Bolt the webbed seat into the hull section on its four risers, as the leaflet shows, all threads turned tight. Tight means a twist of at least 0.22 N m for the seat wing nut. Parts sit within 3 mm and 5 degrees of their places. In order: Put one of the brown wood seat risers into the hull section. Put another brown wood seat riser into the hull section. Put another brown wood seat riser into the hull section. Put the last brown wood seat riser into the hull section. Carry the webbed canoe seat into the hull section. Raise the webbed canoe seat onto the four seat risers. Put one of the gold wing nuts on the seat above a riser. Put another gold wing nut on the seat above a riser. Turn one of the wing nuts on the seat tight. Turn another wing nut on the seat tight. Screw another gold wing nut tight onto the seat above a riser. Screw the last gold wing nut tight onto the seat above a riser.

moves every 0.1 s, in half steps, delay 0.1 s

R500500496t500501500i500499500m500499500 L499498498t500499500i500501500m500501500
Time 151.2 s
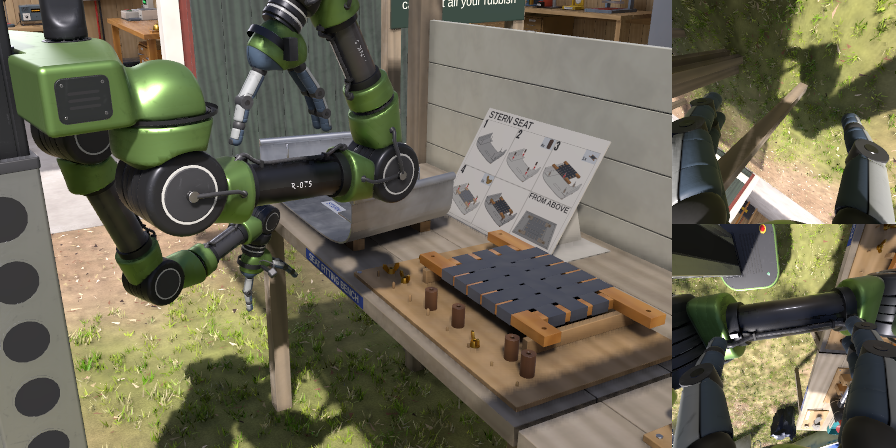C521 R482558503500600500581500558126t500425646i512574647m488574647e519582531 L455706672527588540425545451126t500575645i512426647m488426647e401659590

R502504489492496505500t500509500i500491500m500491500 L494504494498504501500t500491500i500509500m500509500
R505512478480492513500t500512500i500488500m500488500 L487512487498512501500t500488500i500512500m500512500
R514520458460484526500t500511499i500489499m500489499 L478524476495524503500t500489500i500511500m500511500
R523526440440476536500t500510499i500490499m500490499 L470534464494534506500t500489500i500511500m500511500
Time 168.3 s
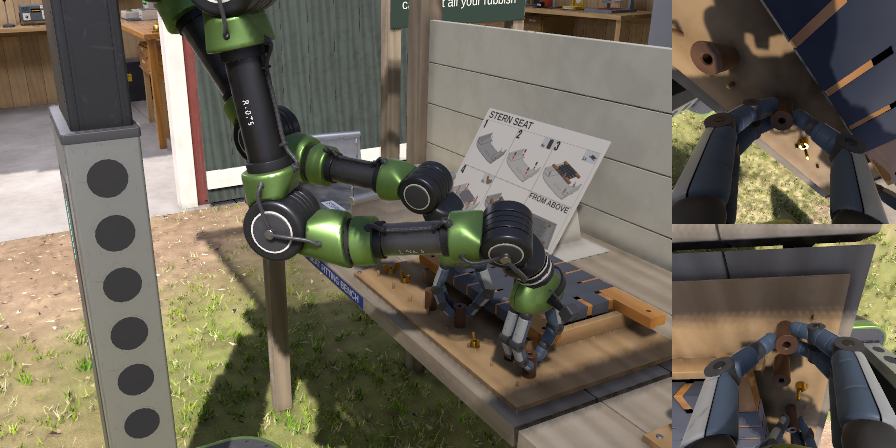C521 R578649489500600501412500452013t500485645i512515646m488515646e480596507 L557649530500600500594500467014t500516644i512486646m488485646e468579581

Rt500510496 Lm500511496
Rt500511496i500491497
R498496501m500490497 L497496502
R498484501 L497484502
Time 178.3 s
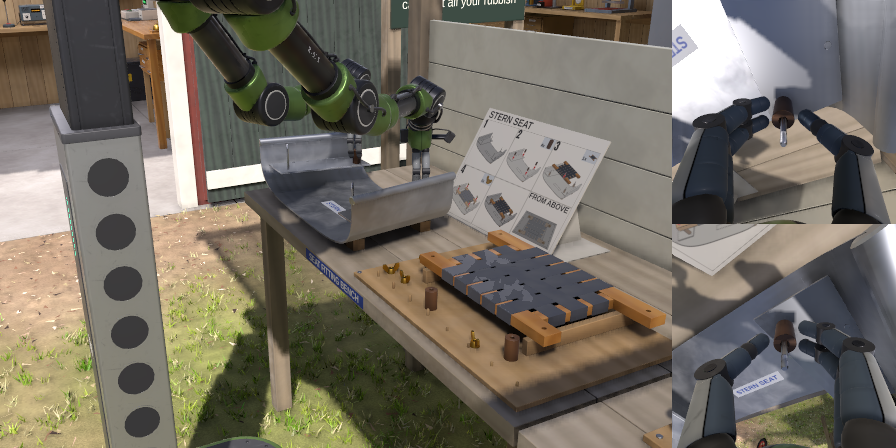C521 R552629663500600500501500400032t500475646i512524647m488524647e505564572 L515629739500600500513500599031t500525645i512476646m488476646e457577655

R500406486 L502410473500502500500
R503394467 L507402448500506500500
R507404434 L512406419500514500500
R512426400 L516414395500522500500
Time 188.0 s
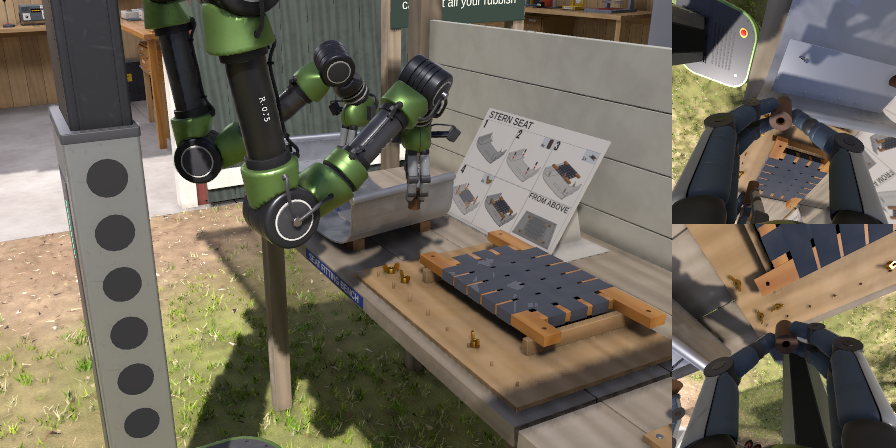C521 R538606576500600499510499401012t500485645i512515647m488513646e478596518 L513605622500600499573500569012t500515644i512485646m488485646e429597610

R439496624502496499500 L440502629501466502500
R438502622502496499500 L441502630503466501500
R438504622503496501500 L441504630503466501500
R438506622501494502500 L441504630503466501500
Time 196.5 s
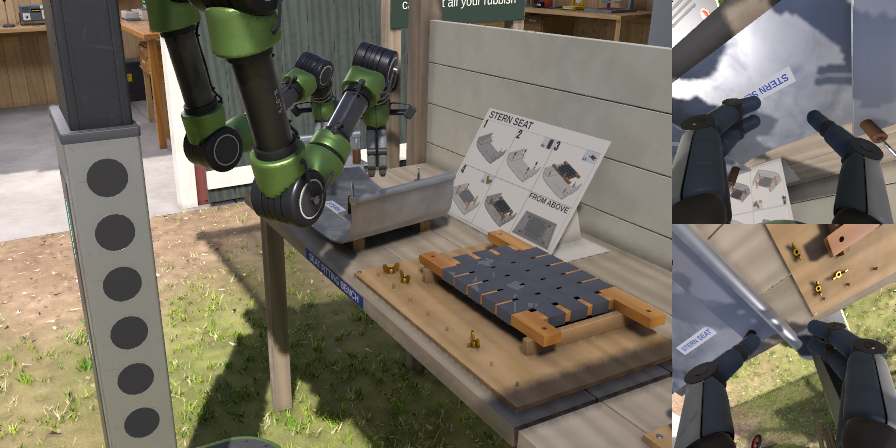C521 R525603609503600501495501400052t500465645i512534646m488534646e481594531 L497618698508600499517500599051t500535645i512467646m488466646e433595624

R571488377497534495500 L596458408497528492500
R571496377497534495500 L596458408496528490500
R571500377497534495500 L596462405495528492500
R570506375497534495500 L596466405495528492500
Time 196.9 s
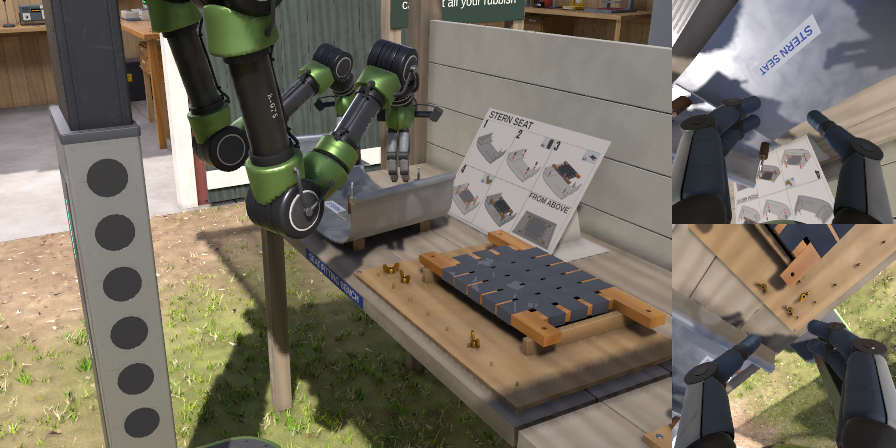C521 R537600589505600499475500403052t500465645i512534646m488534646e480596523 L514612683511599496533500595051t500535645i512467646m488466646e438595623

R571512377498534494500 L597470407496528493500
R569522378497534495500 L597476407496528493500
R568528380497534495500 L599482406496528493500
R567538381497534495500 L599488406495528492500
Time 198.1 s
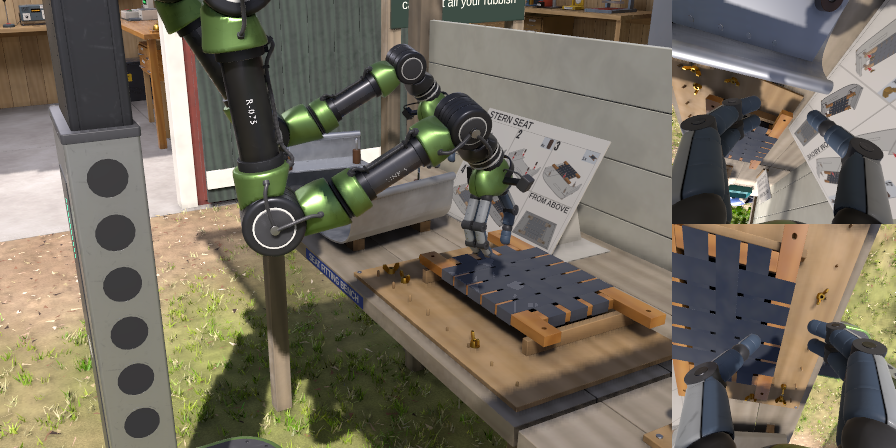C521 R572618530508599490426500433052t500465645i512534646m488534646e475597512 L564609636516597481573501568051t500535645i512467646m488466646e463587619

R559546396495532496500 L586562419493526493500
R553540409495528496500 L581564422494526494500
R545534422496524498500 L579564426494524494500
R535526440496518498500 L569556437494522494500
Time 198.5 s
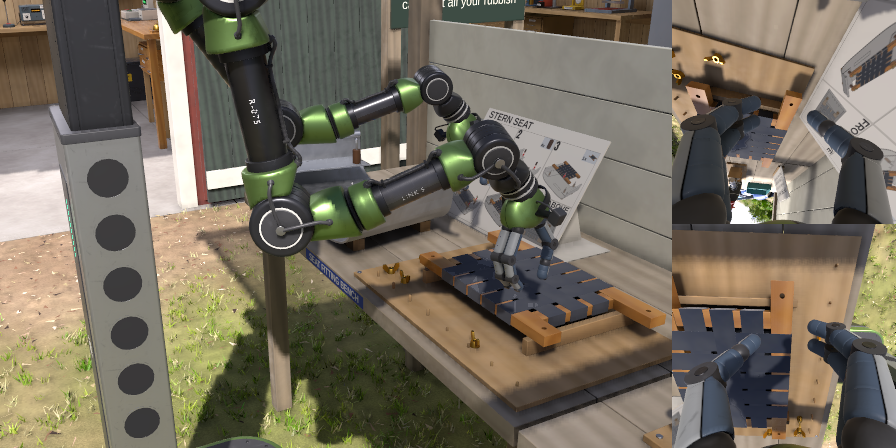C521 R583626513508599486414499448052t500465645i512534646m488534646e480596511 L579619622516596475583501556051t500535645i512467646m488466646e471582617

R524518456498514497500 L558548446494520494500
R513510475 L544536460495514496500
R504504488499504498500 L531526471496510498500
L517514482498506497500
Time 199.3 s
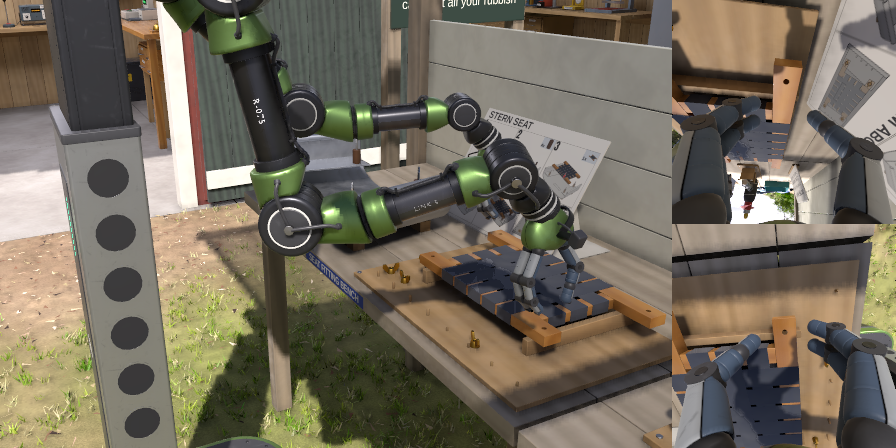C521 R588631503507598484410500457052t500465645i512534646m488534646e484596510 L593630610515594469590500543051t500535645i512467646m488466646e482574614

hold
L498498501
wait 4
R497496502 L495498503
R496496505
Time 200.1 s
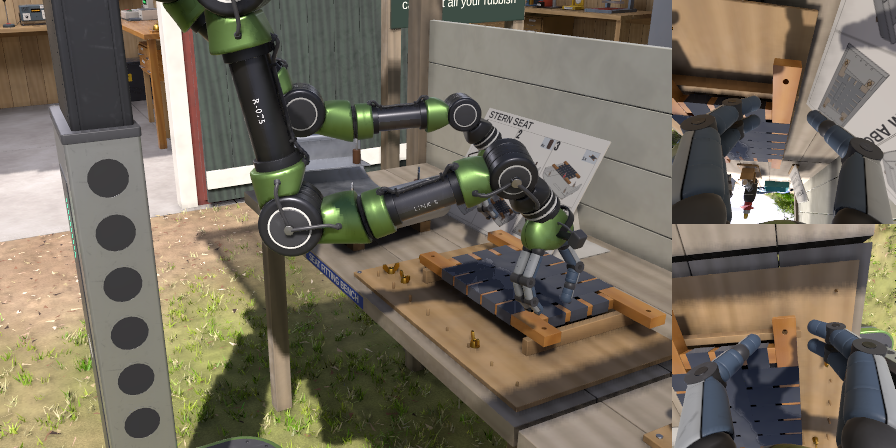C521 R588631503507598484410500457052t500465645i512534646m488534646e484596510 L593630610514594469590500543051t500535645i512467646m488466646e482574614

hold
R497498502 L497498502
hold
hold
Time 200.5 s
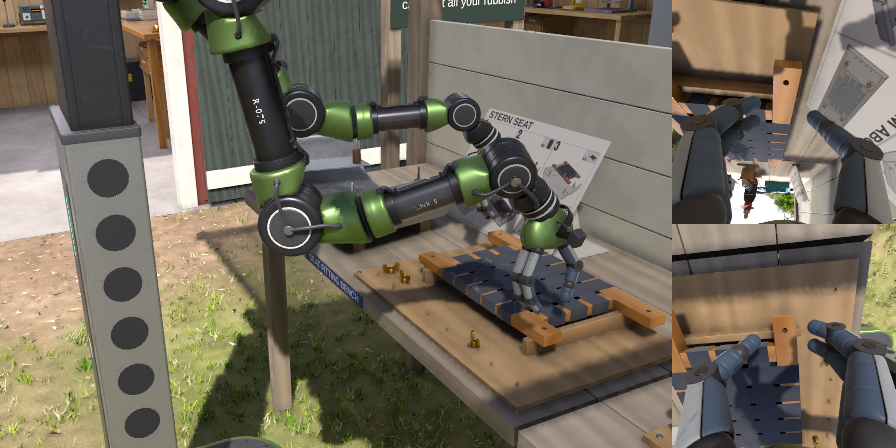C521 R588630504507598484410500457052t500465645i512534646m488534646e484596510 L593630610514594469590500543051t500535645i512467646m488466646e482574614

R498510501 L497512502
R498526501 L497526502
R498544501500502500500 L497544502
R497556499 L498554501
R496556500 L498558501
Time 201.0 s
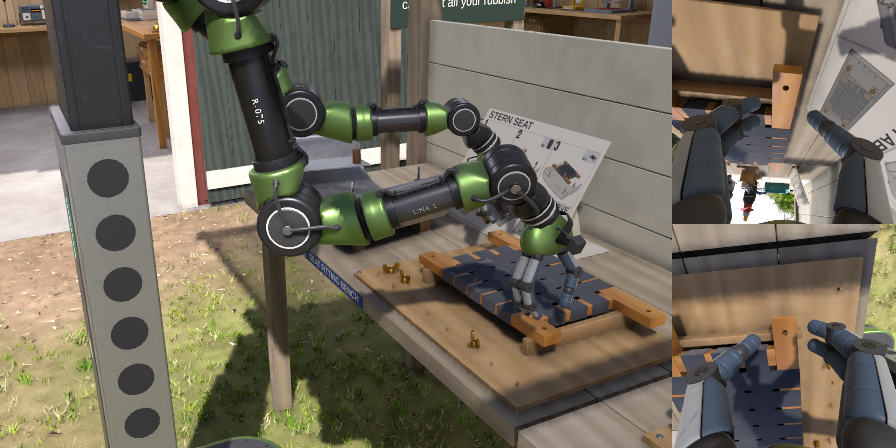C521 R588634504507598484410500457052t500465645i512534646m488534646e483596510 L593634610514594469590500543051t500535645i512467646m488466646e482574615

R496552500 L498552501
R497540502 L497542502
R497530502 L497528502
R498516501 L497516502
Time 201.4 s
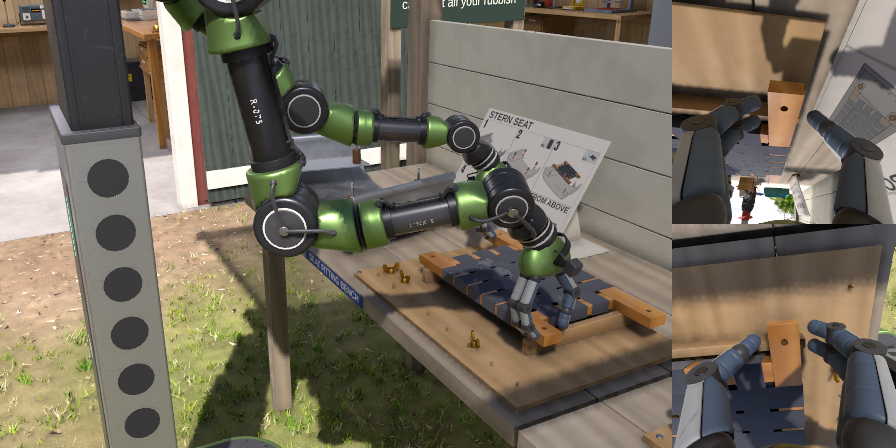C521 R588643504507598484409499458052t500465645i512534646m488534646e482596510 L593643610514594469590501543051t500535645i512467646m488466646e484572615

hold
hold
hold
L497498499
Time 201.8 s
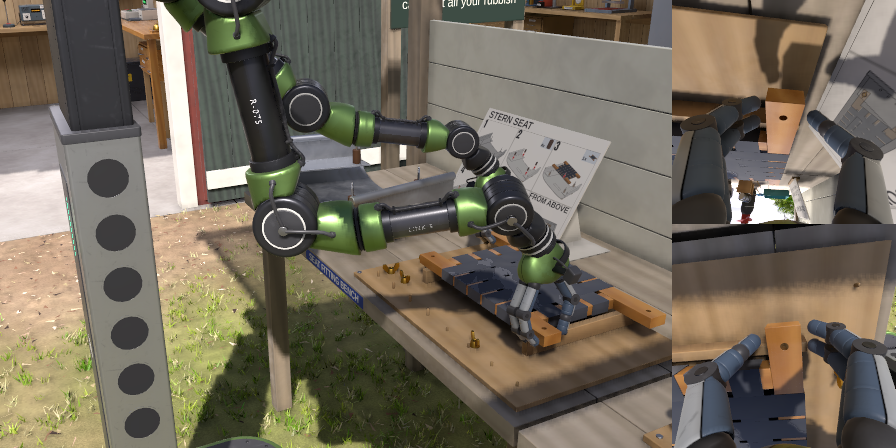C521 R588645504507598484409500457052t500465645i512534646m488534646e481596510 L593646610514594469590500543051t500535645i512467646m488466646e485571615

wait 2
Rt500504500i500496500m500496500 Lt500496500i500504500m500504500
Rt500505500i500495500m500495500 Lt500495500
Rt500505500i500495500 Lt500495500i500504500m500504500
Rt500505500i500495500m500495500 Lt500495500i500504500m500504500
Rt500505500i500495500m500495500 Lt500495500i500504500m500504500
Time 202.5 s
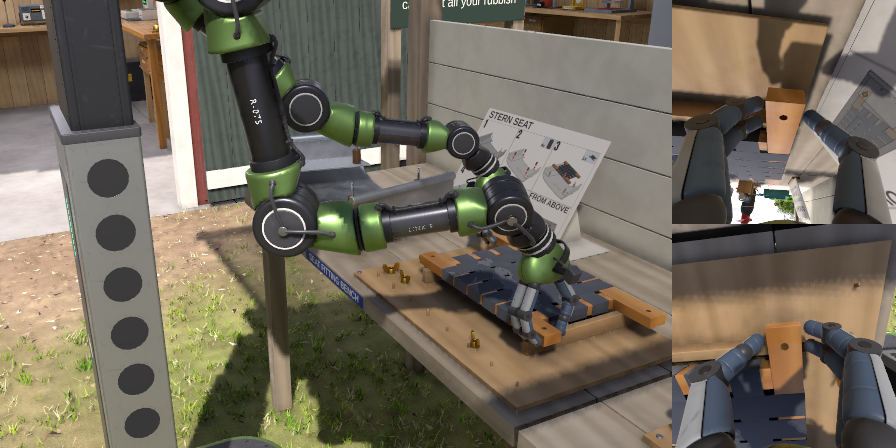C521 R588645504507598484409500457043t500470645i512529647m488530646e481596510 L593645610514594469590500543043t500530645i512470646m488470646e485571615

Rt500505500i500495500 Lt500495500i500504500m500504500
Rt500505500i500495500m500501500 Lt500495500i500504500m500504500
Rt500501500i500495500m500501500 Lt500495500i500504500m500504500
Rt500505498i500496499m500495499 Lt500501500i500499501m500504501
Rt500517494i500487496m500486497 Lt500494498i500504499m500504499
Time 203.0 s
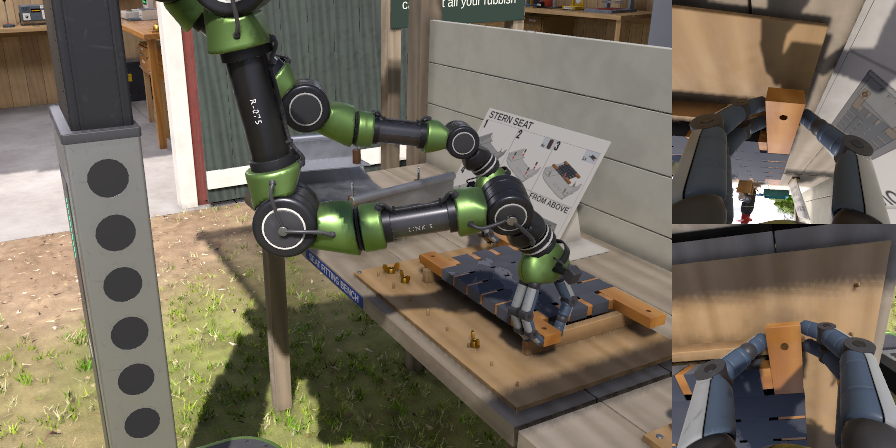C521 R588645504507598484409500457035t500474646i512525647m488529647e481596510 L593645610514594469590500543033t500525646i512474647m488474646e485571615

Rt500527488i500479492m500477493 Lt500482493i500514496m500512496
R498498501t500529487i500476491m500475492 Lt500471487i500522492m500520492
Ri500473490m500475492 Lt500471486i500523492m500523492
Ri500472489 Li500524492m500524492
Rt500525488
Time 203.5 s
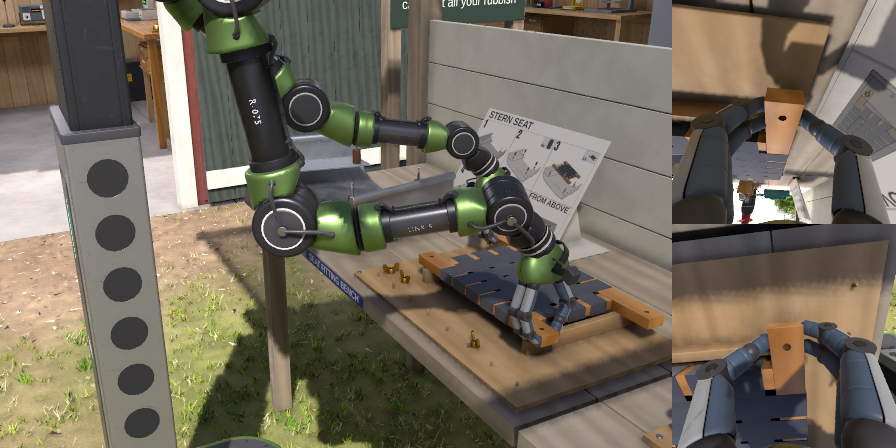C521 R587646503506598484409499458030t500479644i512525647m488526646e481596510 L593646610514594469590501543030t500522644i512475646m488475646e485571615

hold
Lm500524491
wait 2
R501484502 L498484504
R501468502 L499468503
R501442502 L498444504
R503424501501498497500 L494426502
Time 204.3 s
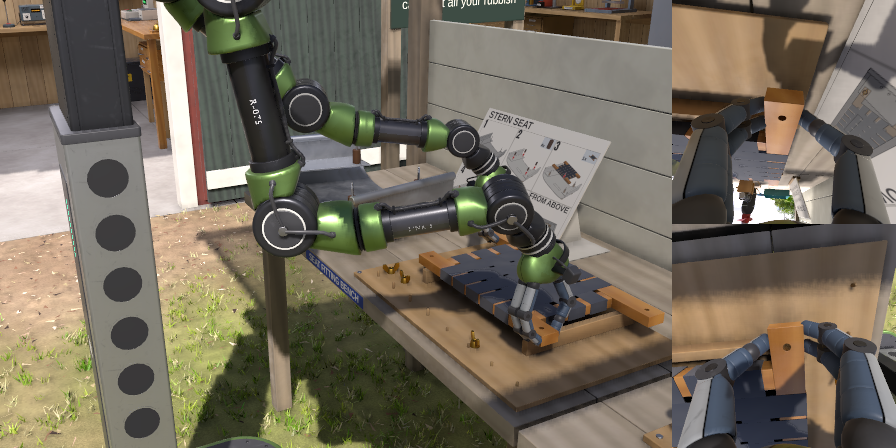C521 R588645504506598484409499458029t500478644i512525647m488525647e481596510 L593644610514594469590501543029t500522644i512475646m488475646e484572615

R513416499501490497500 L478418500502490499500
R529414498500480500500 L458416498500482500500
R548420500500470500500 L436422496500470500500
R563426505500462500500 L420426494500462500500
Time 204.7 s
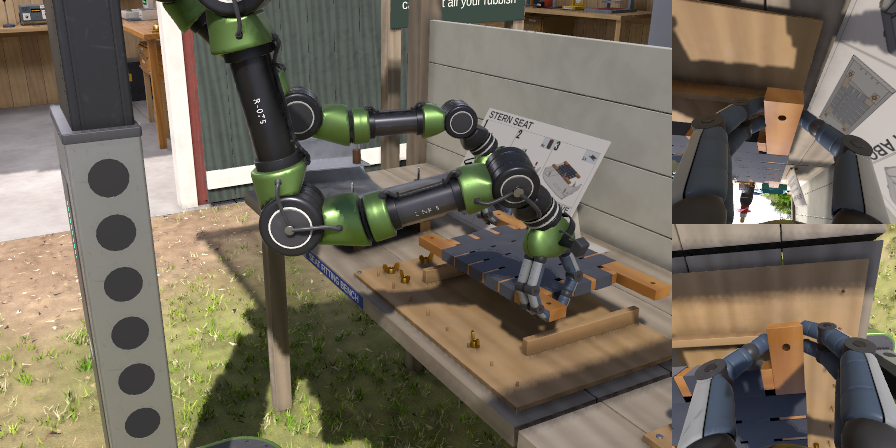C521 R590632504508598484411500453029t500478644i512525646m488525647e485596510 L590632610516594470589500546029t500522644i512475646m488475646e479576614

R567432512500458500500 L411432490500458500500
R567432519502456499500 L407434488500456500500
R560434531502456499500 L403438489500456500500
R555438541502456499500 L400440488500456500500
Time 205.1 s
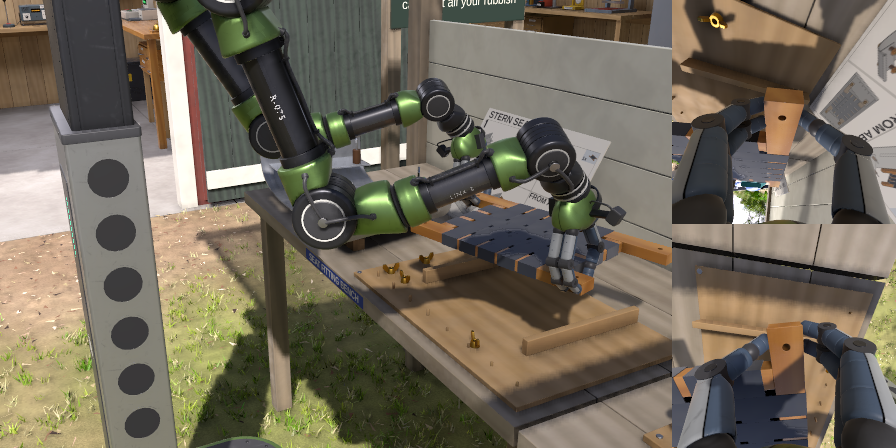C521 R601621505511598486424499435029t500478644i512525646m488525647e499592508 L577621609522594474576500565029t500522644i512475646m488475646e466585611

R548444553502456499500 L395446491500456500500
R540450562500456500500 L393454492500456500500
R533462574500456500500 L390466494500454500500
R527472583502456499500 L389476493498454501500t500473488i500524491
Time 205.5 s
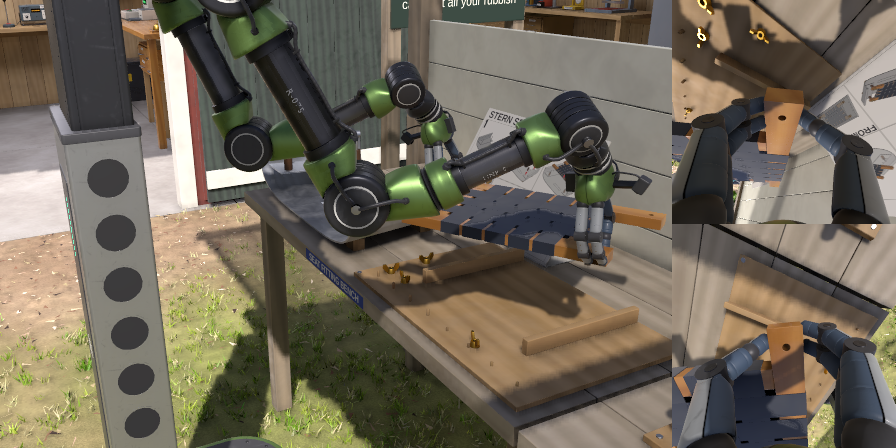C521 R610612513514599490443500418029t500478644i512525646m488525647e510587508 L561612607528594481557499582029t500522644i512475646m488475646e454591609

R522482590502456499500 L390486492498456501500
R517490594502456499500 L394492490500456500500
R512494597500456500500 L399496486501458502500
R508494594500458500500t500525489m500477491 L407498484501458502500
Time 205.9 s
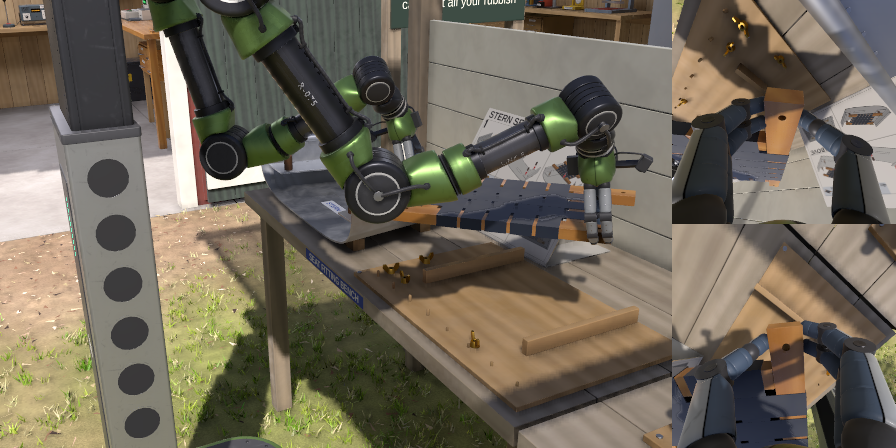C521 R615609527516598494465500406029t500478644i512525646m488525647e517583512 L543609606532594488535500594029t500522644i512475646m488475646e442595608

R505494587502464499500 L418498483500464500500
R502494574502470499500 L433500484500468500500
R500496559502476499500 L449500487500476500500
R499496543500482500500 L463498490501482502500
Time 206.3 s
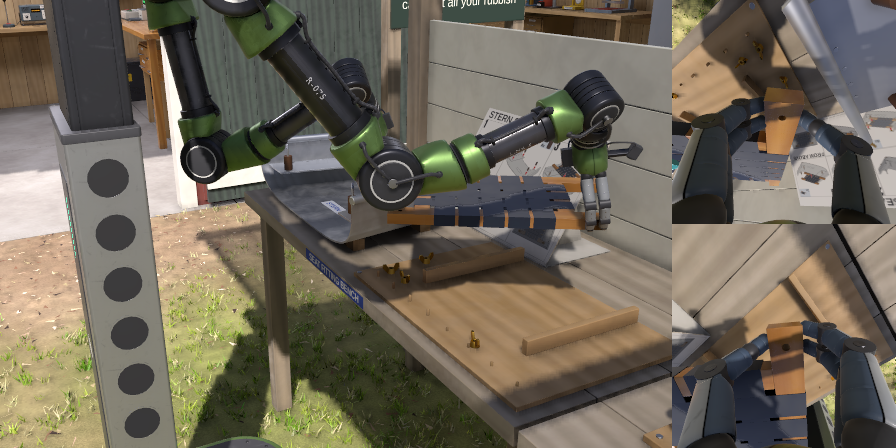C521 R616609542517598498487500401029t500478644i512525646m488525646e522580517 L530609604534594496513500599029t500522644i512475646m488475646e433596607

R498496527500488500500 L477498493
hold
L494498499500498500500
hold
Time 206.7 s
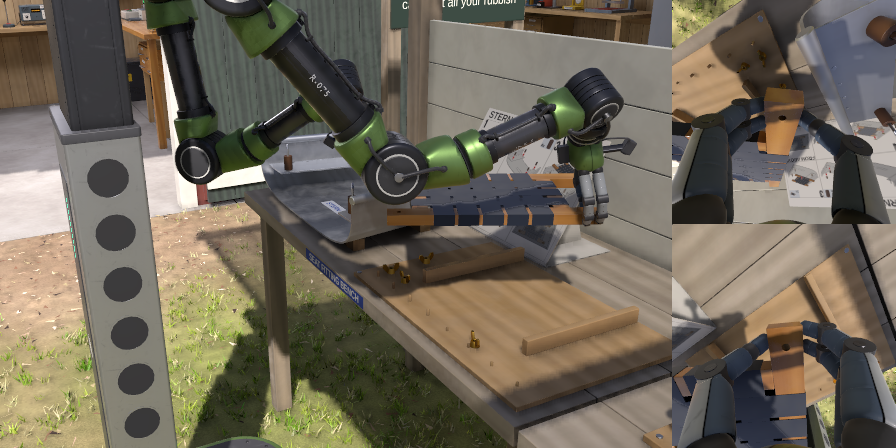C521 R617609547517598499495500400029t500478644i512525646m488525646e523578519 L525609602534594499506499600029t500522644i512475646m488475646e431597607

hold
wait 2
B500501501
B501506508
B501517521
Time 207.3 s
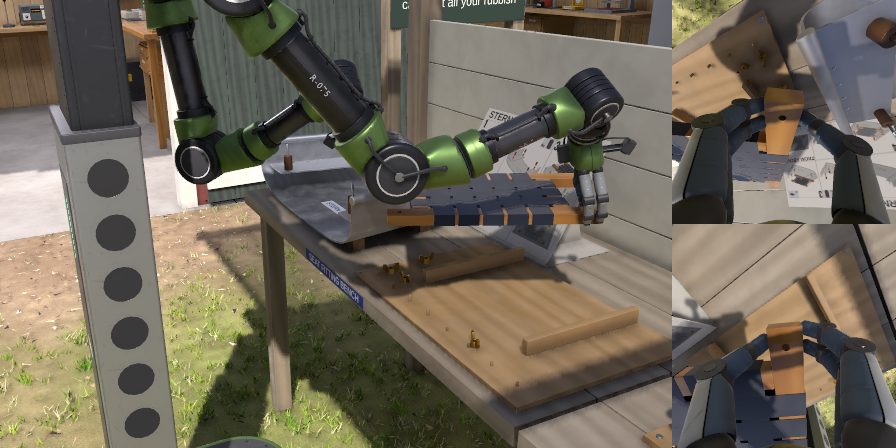C521 R617609548517598499495500400029t500478644i512525646m488525646e523578519 L525609603534594499505500600029t500522644i512475646m488475646e431597607

B502530536
Lt500474489m500525490 B502541549
B502549559
B502555567
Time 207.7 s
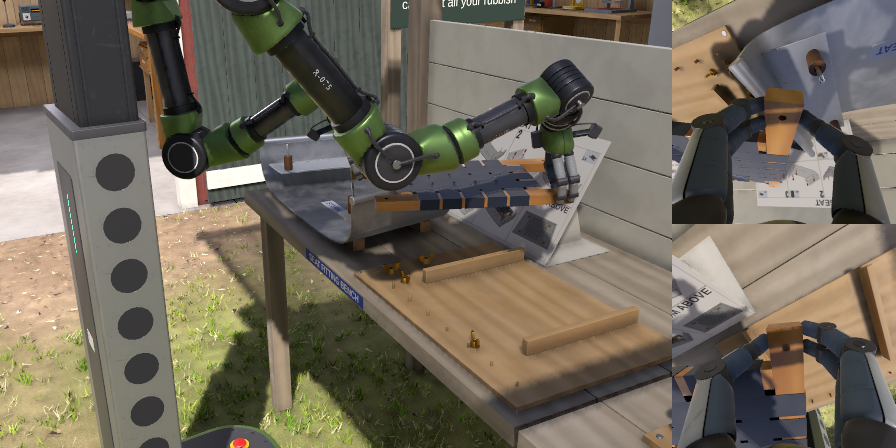C521 R610609584517599501507500400029t500478644i512525646m488525646e522578539 L513609627534594503493499600030t500522644i512475646m488475646e421597618

B502559572
B501559573
L497496495 B501557569
B501551563
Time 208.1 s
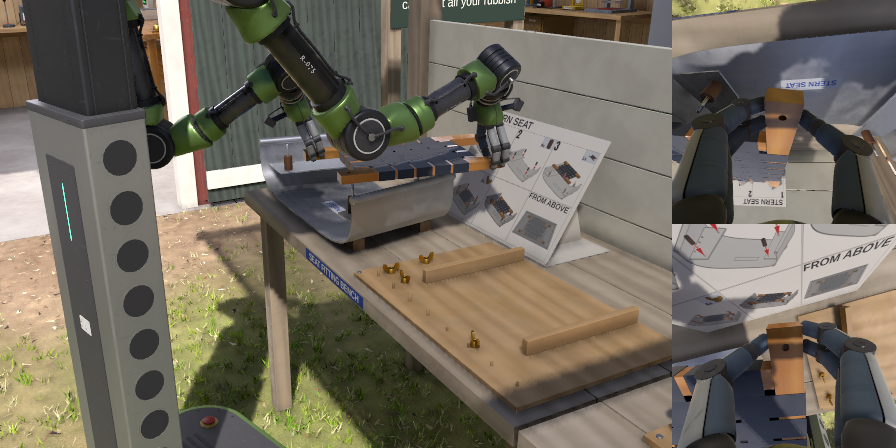C521 R588609646517598505528500404029t500478644i512525646m488524646e511578582 L484609667533594510472500596030t500522644i512475646m488475646e397597638

B502544555
B502535544
B501524530
B500511514
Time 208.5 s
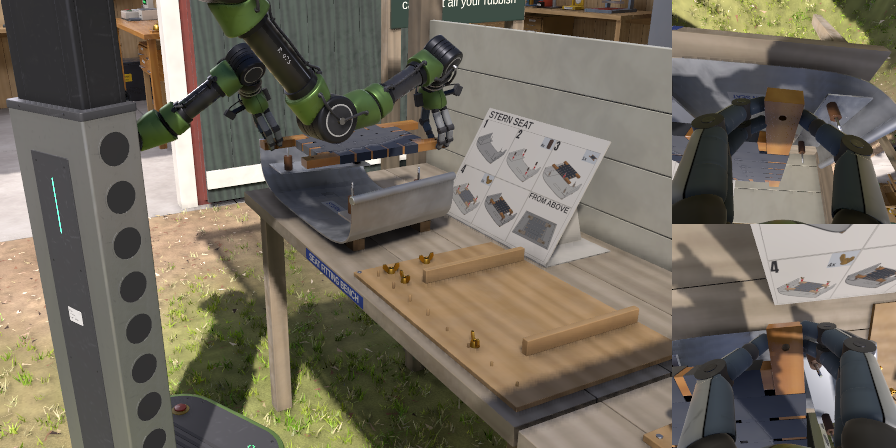C521 R564609686516598507543499410029t500478644i512524646m488524646e497578614 L457609691531594514458500591030t500522644i512476646m488475646e374597650

hold
Rt500525490
hold
hold
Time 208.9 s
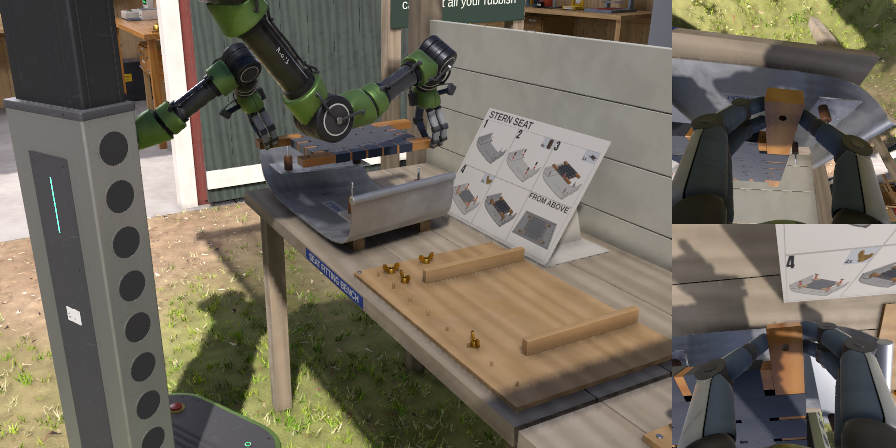C521 R563609688516598508544500410030t500478644i512524646m488524646e494578618 L456609692530594515456499590030t500522644i512476646m488475646e371596651

hold
hold
hold
hold
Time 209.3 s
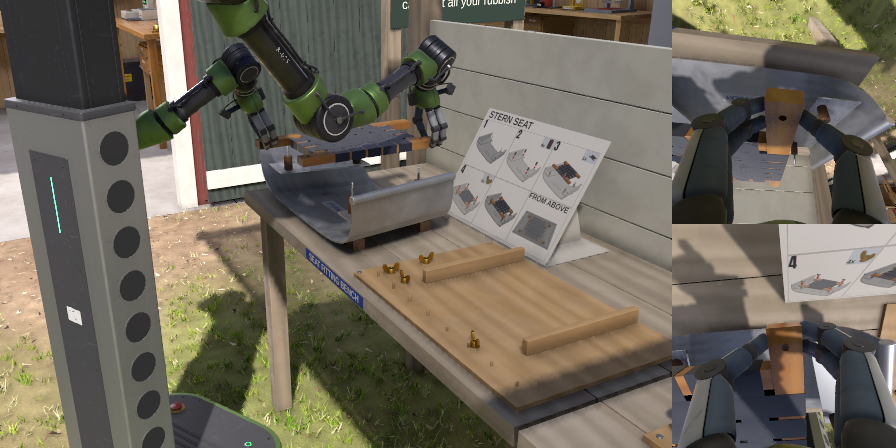C521 R562609689516598508544500410030t500477644i512524646m488524646e494578618 L455609693531594515456500590030t500522644i512476646m488475646e371597651

R503512493 L503514493
R505532490 L505534492
R505562490 L506564494
R502584492500502500500 L502586496500502500500
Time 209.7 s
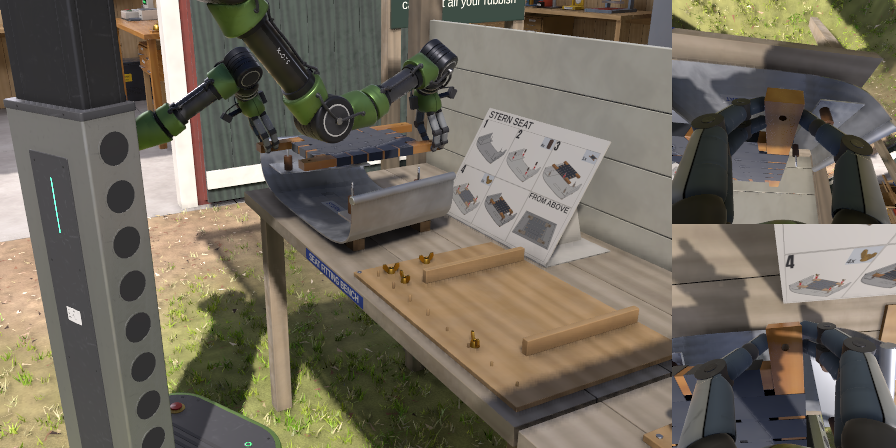C521 R563613688516598508544500410030t500477644i512524646m488524646e494578618 L456613692530594515456500590030t500522644i512476646m488475646e370597651

R498600494 L499600498
R497606495 L496606498
R496602498 L496604498
R496598498 L496600498
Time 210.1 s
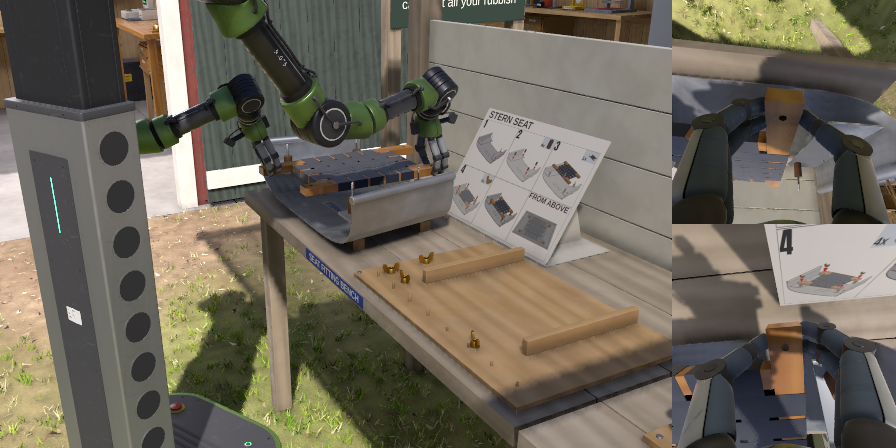C521 R564630687515599507543500410030t500477644i512524646m488524646e493580616 L457629692530594515457500590030t500522644i512476646m488476646e366597650

R496586498 L497588499
R496574498 L497574499
R496556498 L497558499
R496540500 L496542498
